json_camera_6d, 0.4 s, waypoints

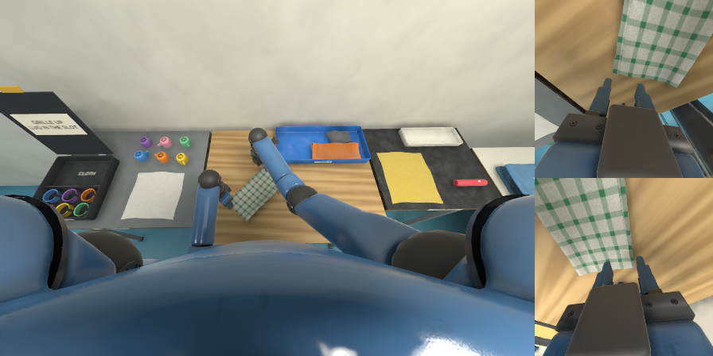R -20 -62 913, 8 46 89, -76 -54 35, 44. L -190 116 825, 6 49 87, 76 54 -35, 44. Base. Head 0 63. Camera 1626, 0 -45 -89
{"right": {"position": [-0.020, -0.062, 0.913], "rotation": [-0.642, 0.703, -0.305, -0.762, -0.545, 0.349], "gripper": 0.044}, "left": {"position": [-0.190, 0.116, 0.825], "rotation": [0.645, -0.685, 0.339, 0.762, 0.541, -0.355], "gripper": 0.044}, "base": [0.000, 0.000, 0.000], "head": [-0.001, 1.100]}

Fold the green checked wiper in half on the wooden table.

{"right": {"position": [-0.021, -0.059, 0.907], "rotation": [-0.642, 0.706, -0.300, -0.762, -0.547, 0.346], "gripper": 0.044}, "left": {"position": [-0.190, 0.119, 0.821], "rotation": [0.645, -0.688, 0.334, 0.762, 0.543, -0.352], "gripper": 0.044}, "base": [-0.019, 0.000, 0.000], "head": [-0.004, 1.097]}
